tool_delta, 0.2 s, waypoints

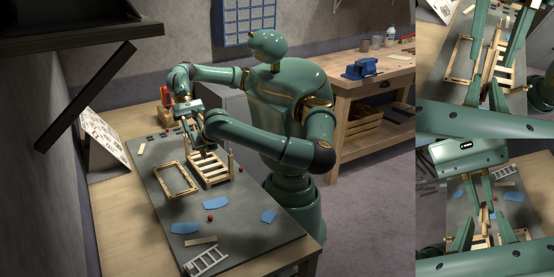R -73 498 935, 29 71 -64, -91 0 -41, 38. L -58 528 902, -29 70 65, 91 0 41, 15. Base. Camera 763, -3 48 87, 100 7 0

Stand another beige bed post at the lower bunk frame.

R500500502500500500500 L500500500500500500485 B500500500
